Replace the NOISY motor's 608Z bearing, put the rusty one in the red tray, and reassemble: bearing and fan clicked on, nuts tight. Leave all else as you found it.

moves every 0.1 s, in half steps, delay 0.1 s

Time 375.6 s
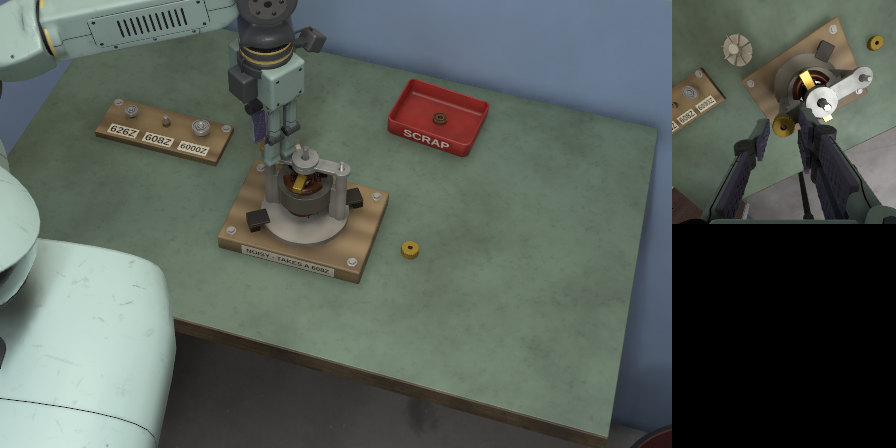C551 R484750489500600500573500432031e398706468

R500498500500372500500e500498500
R500500500500374500500e500500500
R500500500500376500500e501504502
R500500500500374500500e500498498
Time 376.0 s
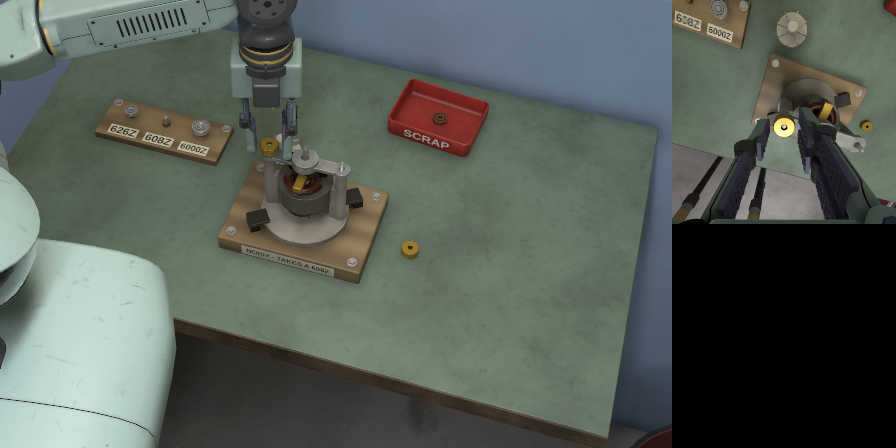C551 R484750489500600500599500515031e398706468

R500500500500376500500e501502502
R500500500500374500500e501490496
R500500500500376500500e501476488
R500500500500382500500e500486492
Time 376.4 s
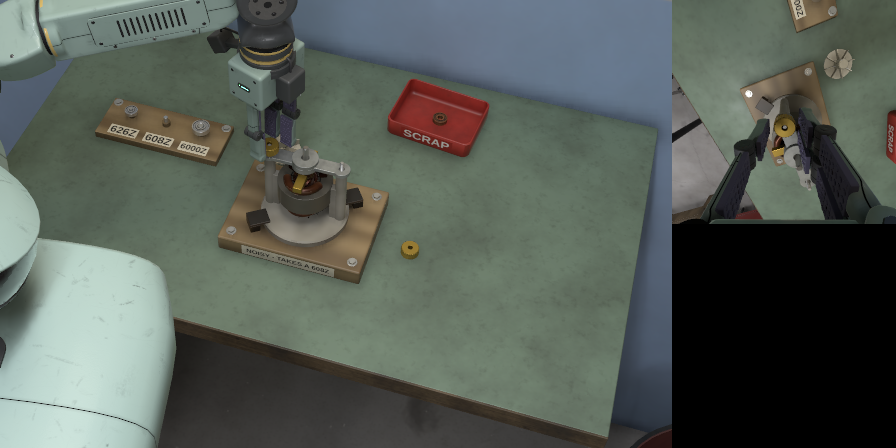C551 R484750489500600500552500586031e398706467

R500500500500422500500
R500500500500470500500
hold
hold
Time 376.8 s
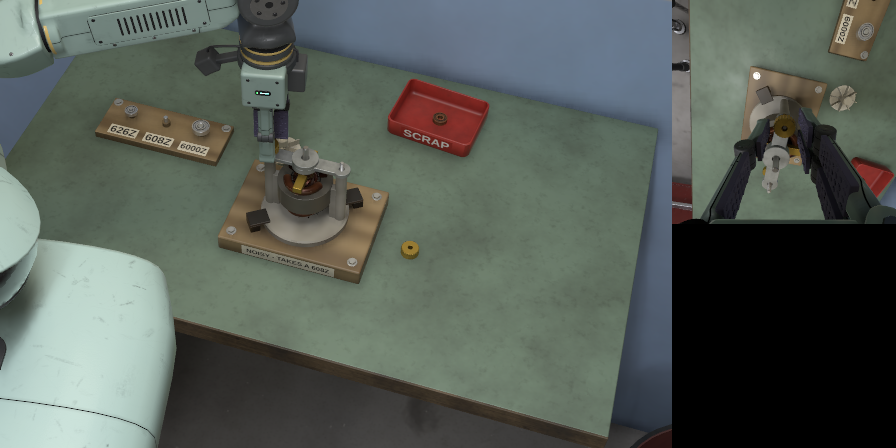C551 R484750489500600500508500600031e398703466

R500502500500550500486e500526515
R500502500500600500500
R500502500498624500500
R500500500500624500500
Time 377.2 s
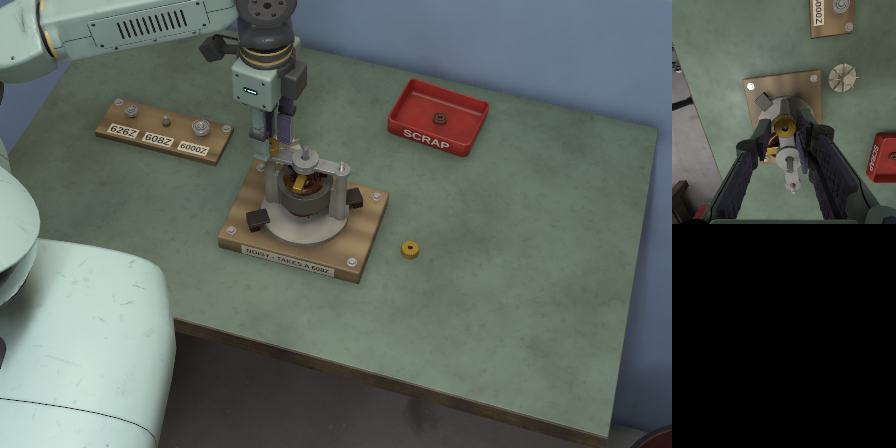C551 R484750489500600500559500581023e398710469

R500500498500626502500e511544521
R500500498500626500500e506520510
R500500498500628500500
R500500498500626500500e499496498
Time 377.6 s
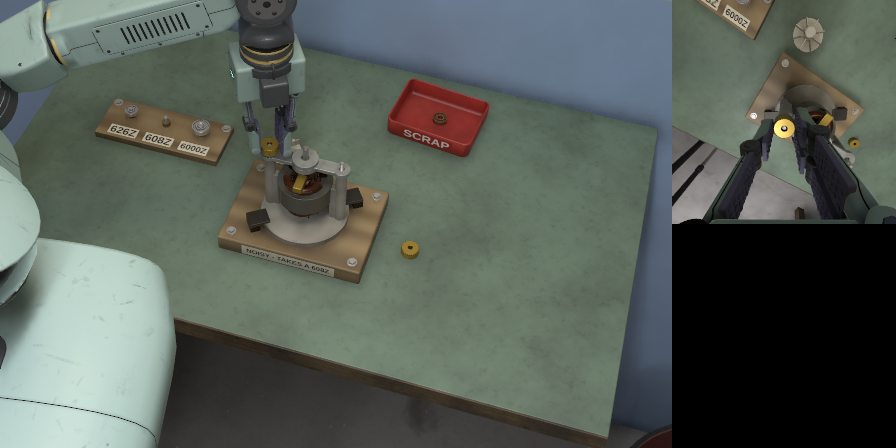C551 R484750489500600500599500515023e399715472

R500500498500624500500
R500500498500628500500e499494498
R500500498500628502500e502500500
R500500498500628502500e499490496
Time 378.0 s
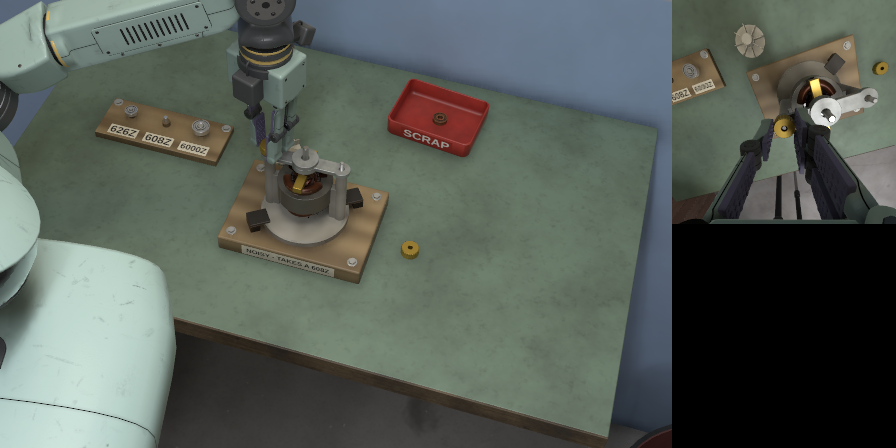C551 R484750489500600500565500424023e399715472

R500500498500624502500e502500500
R500500498500628500500e499494498
R500500498500628500500
R499500498500626500500e499496498
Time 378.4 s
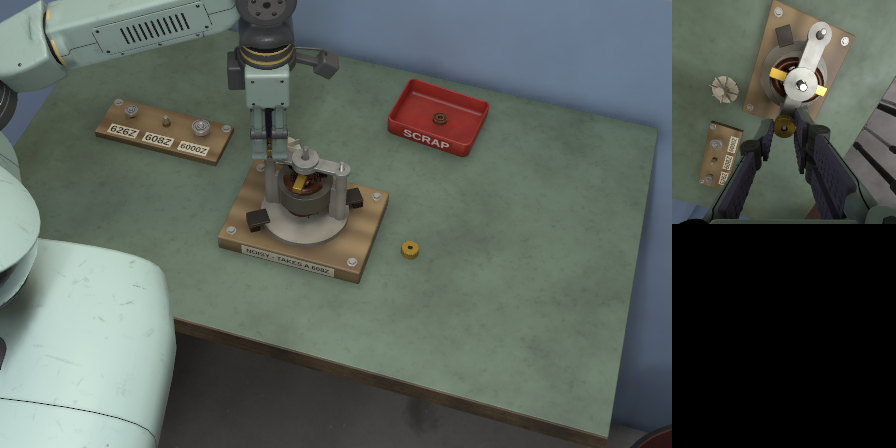C551 R484750489500600500494500400023e399715472

R499500498500626502500e500500500
R499500498500626502500e499492498
R499500498500624502500e501504502
R499500498500626502500e500496498
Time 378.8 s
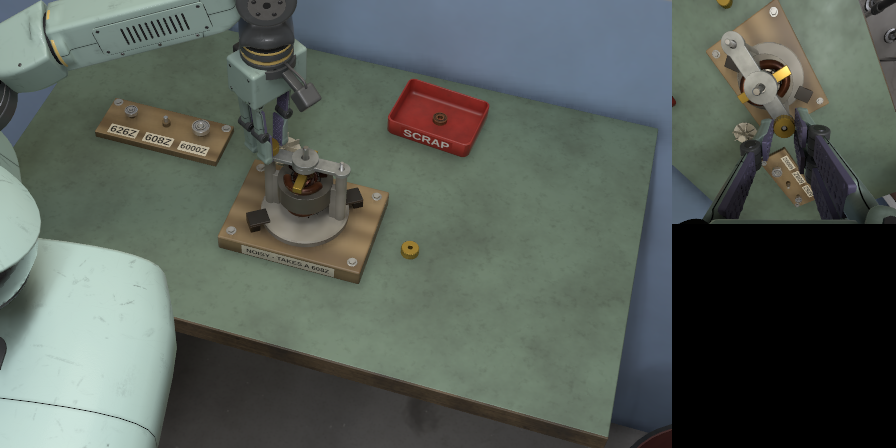C551 R484750489500600501419500442023e399715472

R499500498500626502500e502502500
R499500498498628501500e499494498
R499500498500628502500e501504502
R499500498500626502500e502500500
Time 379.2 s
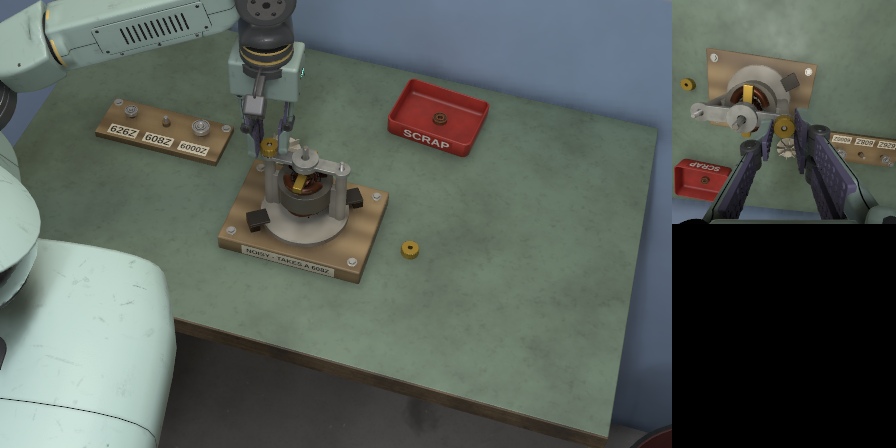C551 R484750489500600500404500528023e399715472

R499500498500624502500e501506502
R499500498500618502500
R499500498500576500500
R499500498500530500500
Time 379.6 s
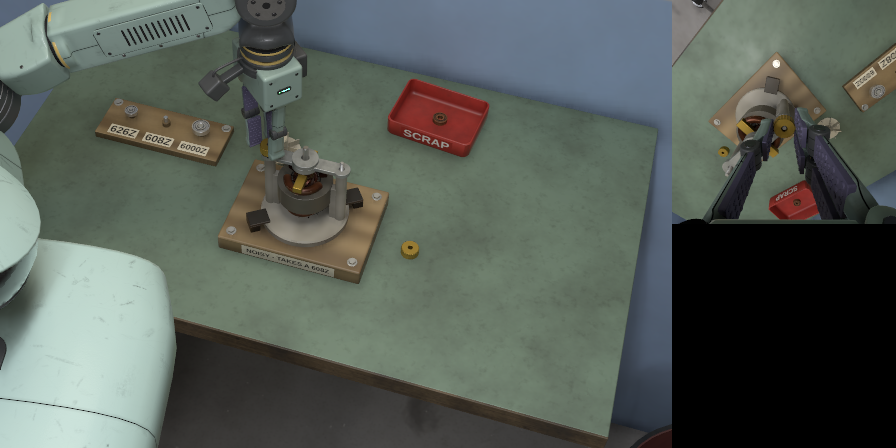C551 R484750489500600500459500591023e400718473

hold
hold
R500500500500500500500
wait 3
R500500498500450502510
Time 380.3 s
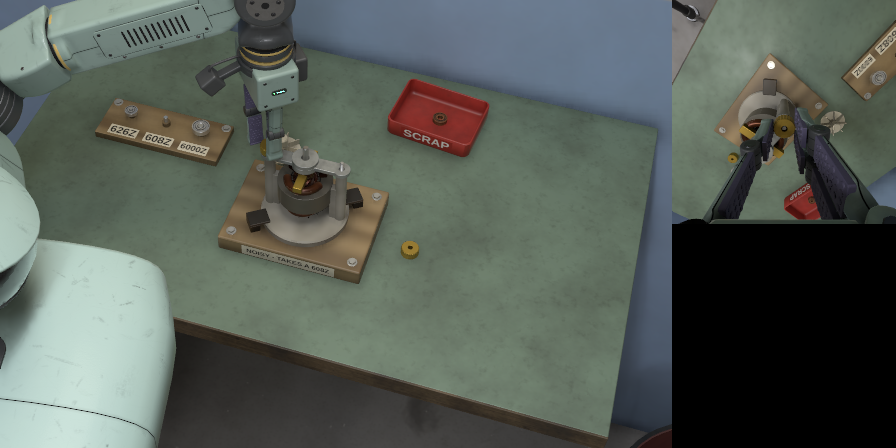C551 R484750489500600500462500592023e400718473

R500500498500400502509
R499500498500376500500
R498500500500374498500
R500500500500374498500e491454477
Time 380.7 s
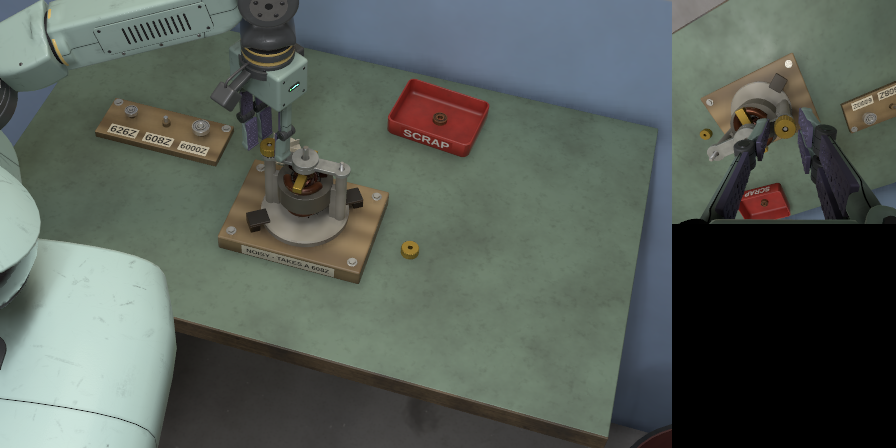C551 R484750489500600500413499549032e398711470

R500500500500374500500
R500498500500374500500e499480489
R500498500498376500500e500506502
R500500502499374498500e500504502
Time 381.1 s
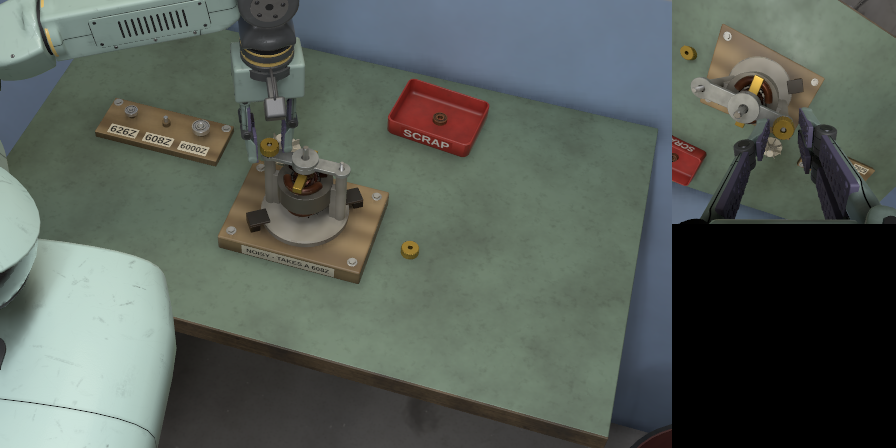C551 R484750489499600500404500473032e398705467

R500500500500376500500e500504502
R500500500502376500500e500498500
R500500500500376500500e501504502
R500500500500374500500e500502502
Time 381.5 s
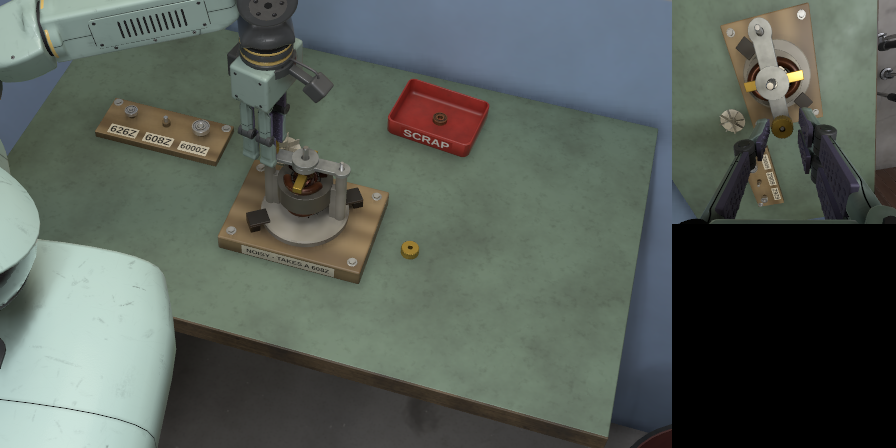C551 R484750489500600500471500404032e398706468

R500500500500374500500e500502500
R500500500500376500500e500496498
R500500500500374500500e499496498
R500500500500374500500e500502502
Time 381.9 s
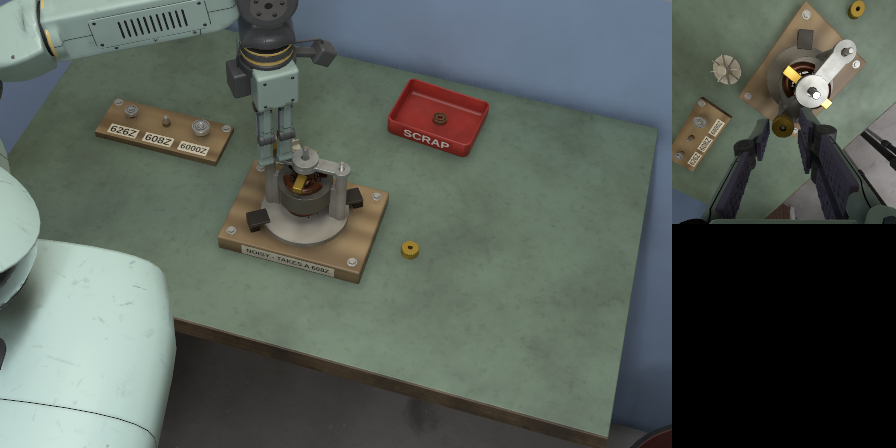C551 R484750489500600500556500417032e398706468

R500500500500372500500e500498498
R500500500500372500500e500504502
R500500500500376500500e500500500
R500500500500374500500e500502502
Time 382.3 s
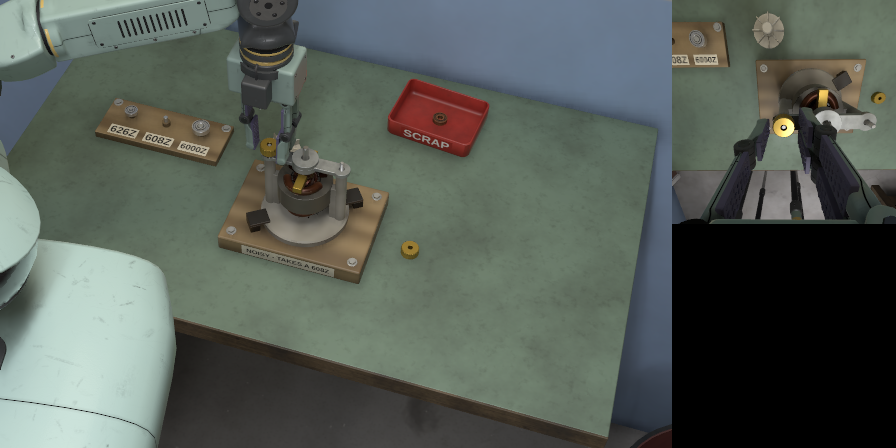C551 R484750489500600500600500492032e398706468

R500500500500376500500e500504502
R500500500500372500500e500498498
R500500500500372500500e500498498
R500500500500374500500e499492496
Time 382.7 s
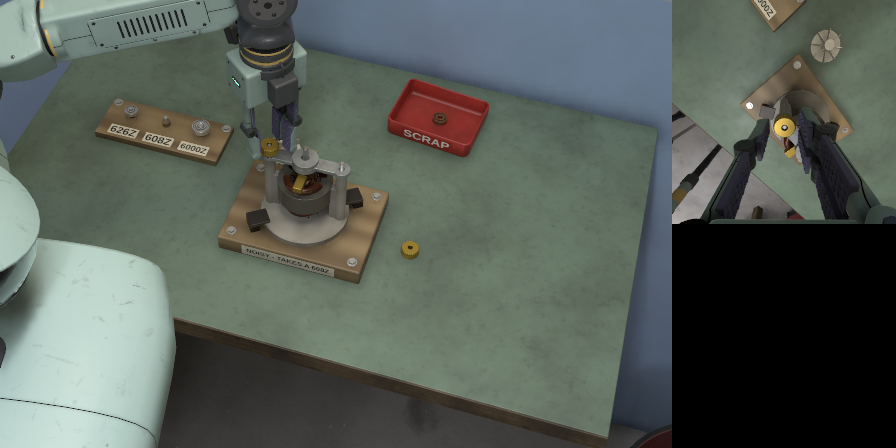C551 R484750489500600500577500564032e398706468

R500500500500384500500
R500500500500424500500
hold
hold
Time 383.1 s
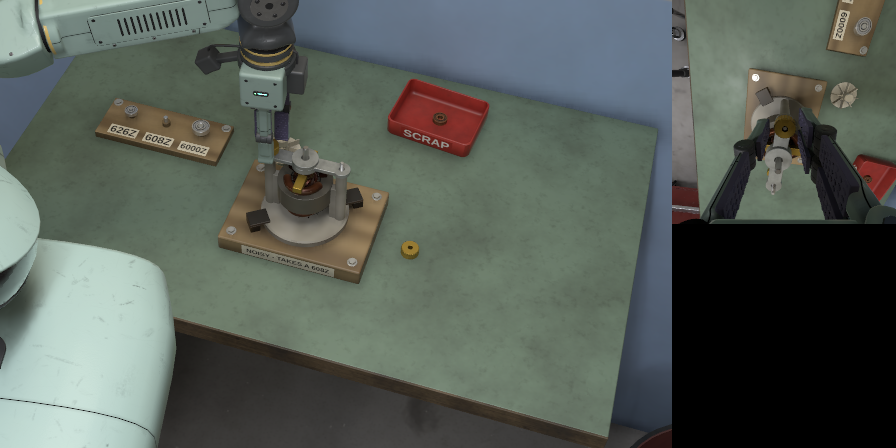C551 R484750489500600500510500599032e398702466

hold
R500500500500550500486e500526515
R500500500500598500500
R500502500500622500500
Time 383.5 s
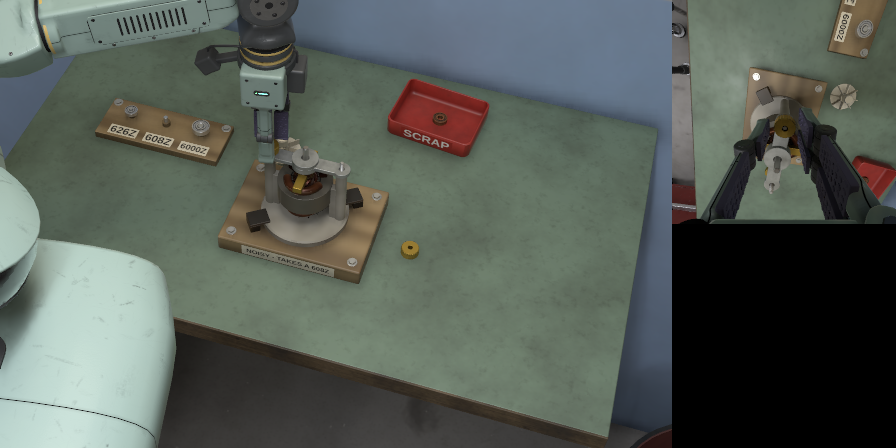C551 R484750489500600500530500595030e398707468

R500502500500626500500
R500500498500628500500
R500500498500628500500e505526512
R500500498500628500494e504516507
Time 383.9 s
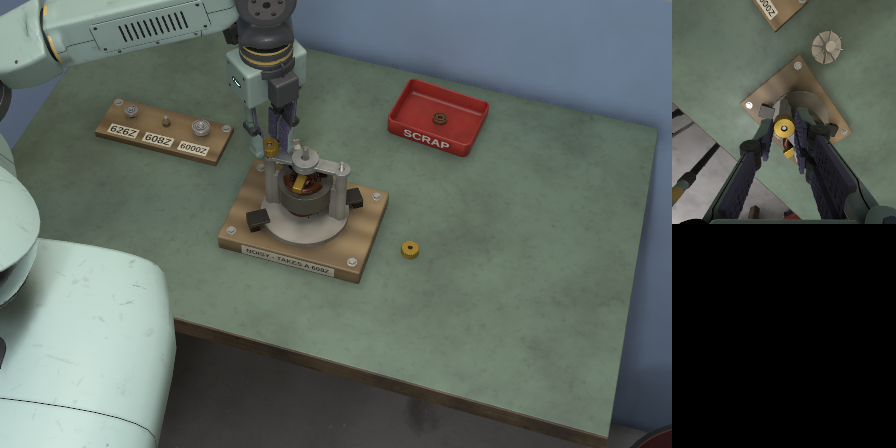C551 R484750489500600500593500537023e399714471

R500500498500626500500e502502500
R500500498500624500500e502500500
R500500498500624500500e500498500
R500500498500628500500e501502502
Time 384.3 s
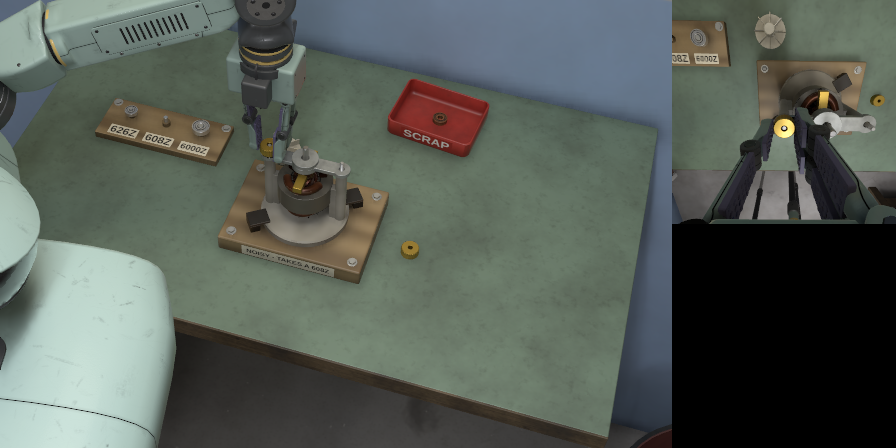C551 R484750489500600500592500462023e399714472

R500500498500628500500e503506503
R500500498500624500500e502502500
R501500496500626500500e502500500
R501500496500626500500e500494498
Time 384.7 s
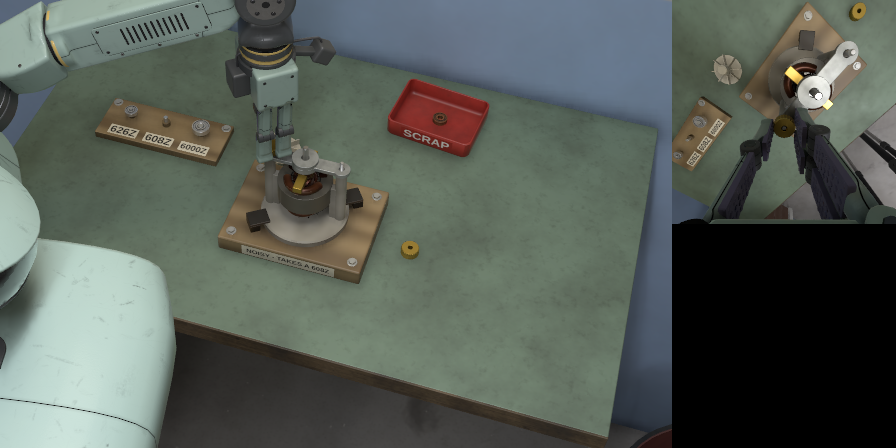C551 R484750489500600500516500401023e399715472

R501500496500626500500e502500500
R501500496500628500500e500496498
R499500496500628500500e500500500
R499500496500626500500e499494498
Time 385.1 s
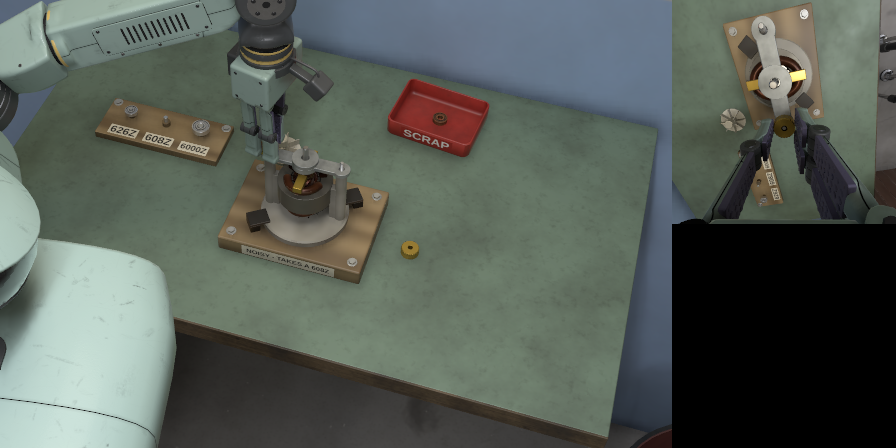C551 R484750489500600500434500425023e399715472

R499500496500626500500e500500500
R499500498500626500500e500498500
R499500498500626500500e501504502
R499500498500626500500e500500500
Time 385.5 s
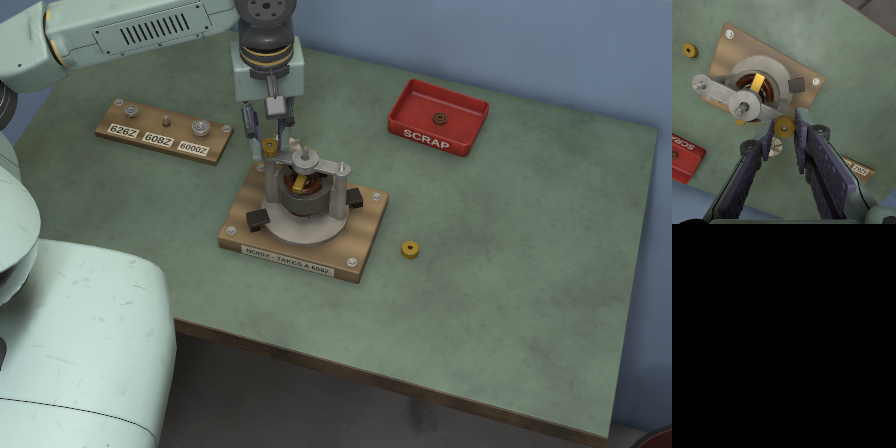C551 R484750489500600500400500505023e399715472

R499500498500624502500
R499500498500624502500e503512505
R499500498500618500500e500500500
R499500498500578500500
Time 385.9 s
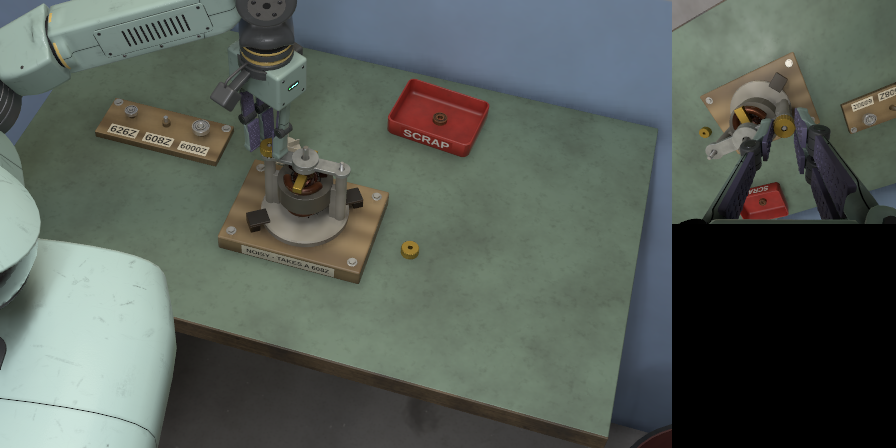C551 R484750489500600500441500581023e399716473

hold
hold
hold
R499500498500450502510
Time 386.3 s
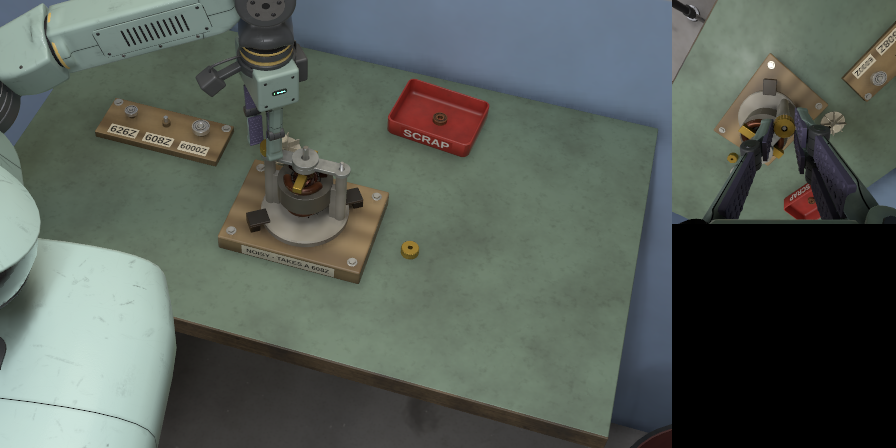C551 R484750489500600500461500592023e399717473

R499500498500400502509
R499500498500374500500e491454479
R500500500500374500500
R500500500500374500500e496466483
